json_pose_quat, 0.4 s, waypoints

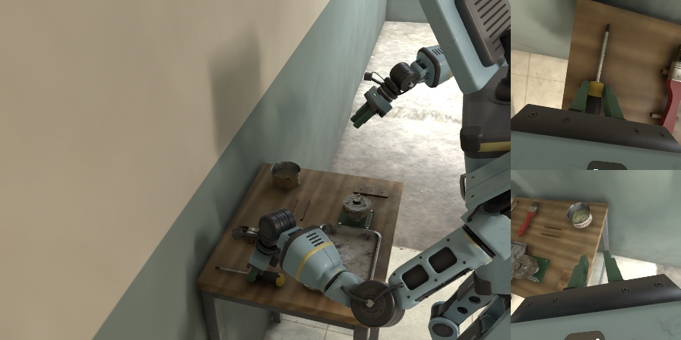R 434 -367 182, 64 29 -71, 41 -91 0, 29. L 600 229 21, 37 -2 -93, -4 -100 0, 26. Base. Camera 209 1133 1053, 30 -76 -57, -94 -33 -7
{"right": {"position": [0.434, -0.367, 0.182], "rotation": [0.082, -0.903, -0.195, -0.375], "gripper": 0.029}, "left": {"position": [0.600, 0.229, 0.021], "rotation": [0.005, 0.982, -0.017, 0.188], "gripper": 0.026}, "base": [0.000, 0.000, 0.000]}

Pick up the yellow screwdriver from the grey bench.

{"right": {"position": [0.434, -0.352, 0.191], "rotation": [0.076, -0.883, -0.255, -0.387], "gripper": 0.033}, "left": {"position": [0.599, 0.228, 0.029], "rotation": [0.005, 0.982, -0.017, 0.190], "gripper": 0.000}}
